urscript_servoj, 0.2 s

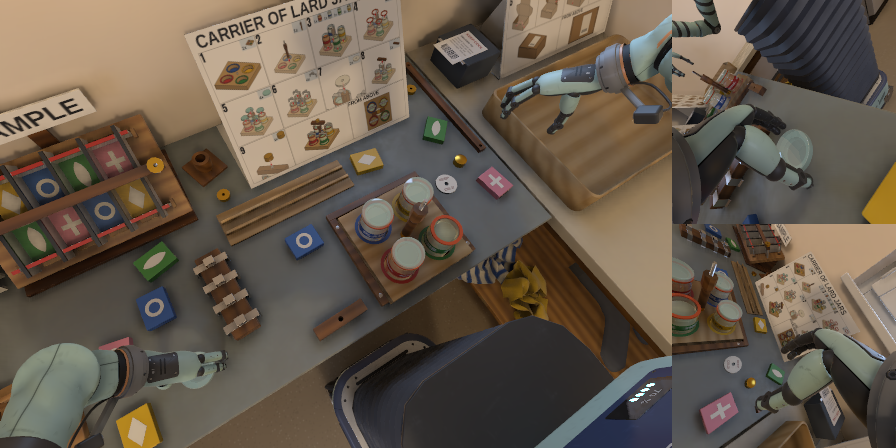R joints 18 56 6 123 103 -103 32, 423 -303 211, 0 0 -100, 82 57 0, 68, tips 13 -1 104, 18 79 106, 3 80 105. L joints 44 80 -70 88 149 -72 -89, 366 373 21, 0 0 -100, 26 97 0, 72, tips 12 3 104, 17 -81 106, 3 -82 106. Torso joints 279. Base. Camera 255 210 656, 33 -25 -91, -51 -86 6
servoj([0.3190, 0.9832, 0.1004, 2.1427, 1.7909, -1.8017, 0.5538]) # right
rq_move(40) # right
set_thumb([0.013, -0.001, 0.104]) # right
set_index([0.018, 0.079, 0.106]) # right
set_middle([0.003, 0.080, 0.105]) # right
servoj([0.7670, 1.3912, -1.2279, 1.5365, 2.5995, -1.2560, -1.5543]) # left
rq_move(29) # left
set_thumb([0.012, 0.003, 0.104]) # left
set_index([0.017, -0.081, 0.106]) # left
set_middle([0.003, -0.082, 0.106]) # left
set_torso([0.279])
set_base([0.000, 0.000, 0.0000])

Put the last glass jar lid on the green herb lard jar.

rq_move(39) # right
set_middle([0.004, 0.080, 0.105]) # right
servoj([0.7627, 1.3841, -1.2278, 1.5302, 2.5932, -1.2505, -1.5586]) # left
set_base([0.000, 0.000, -0.0003])
